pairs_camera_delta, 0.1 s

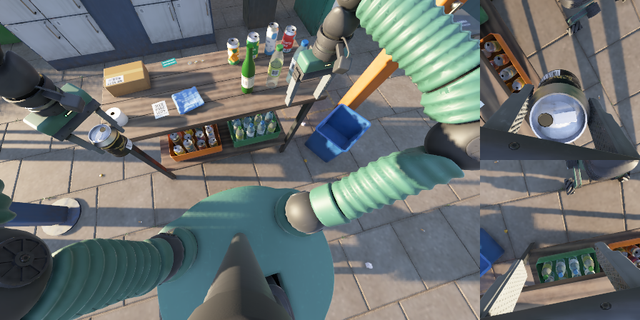R 200 -198 506, 0 37 93, -96 26 -10, 88. L -372 -60 452, 0 36 93, -48 82 -31, 67. Base. Camera 1511, 0 -36 -93

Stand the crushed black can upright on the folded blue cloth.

R: position x=+1 y=+1 z=-1 rotation rx=+0.1 ry=+0.0 rz=+0.0 | L: position x=+1 y=+1 z=-1 rotation rx=+0.1 ry=+0.0 rz=+0.0 grip=-3 | base forward=+51 left=+5 turn_left=-0.1
